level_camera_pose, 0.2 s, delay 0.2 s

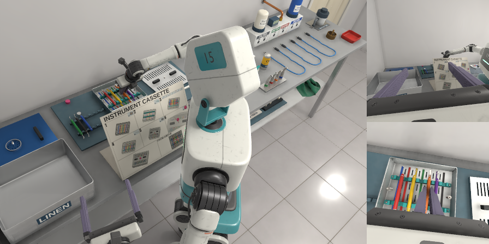R -185 1195 1295, -29 89 35, 77 0 64, 10. L -134 896 516, -34 7 94, 91 -22 34, 128. Base. Camera 2093, 8 73 68, 99 -11 0
R454799574471589535577500564010 L467724379466507594591478534128 B500500500

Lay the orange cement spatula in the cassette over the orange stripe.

R454799574471589535577500564025
